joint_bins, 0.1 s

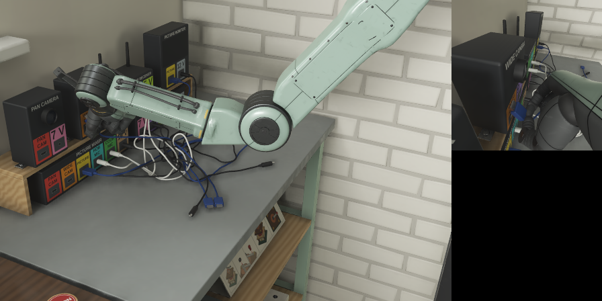R joints -19 31 73 -45 -93 116, 754 53 121, 50 -4 -87, -8 -100 0, 0, tips 21 47 127, 25 64 129, 8 54 76, -14 51 67. Torso joints 693. Base. Camera -47 1004 707, 39 -80 -46, -90 -45 2

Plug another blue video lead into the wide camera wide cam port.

128 128 127 128 128 128 0 129 129 127 128 127 127 128 128 128 128 128 128 128 128 128 128
